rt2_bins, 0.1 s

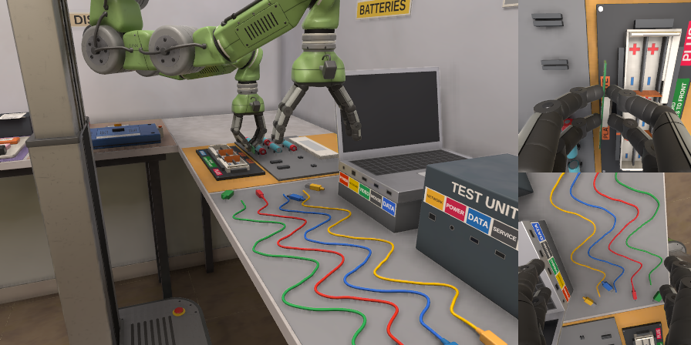R 391 -469 185, 0 0 -100, -98 19 0, 126, tips 18 -74 147, 18 74 147, -18 74 147, -18 -74 147. L 387 -33 59, 1 -1 -100, -100 1 -1, 1, tips 19 9 146, 18 -8 146, -18 -10 146, -18 11 146. Base. Camera 70 -1122 356, 29 90 -33, 95 -31 -1

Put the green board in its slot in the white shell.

0 128 128 128 128 128 128 0 128 128 128 128 128 128 128 128 128 128 128 128 112 135 127 128 128 130 255 128 128 128 128 128 128 128 128 128 128 128 128 128 128 128
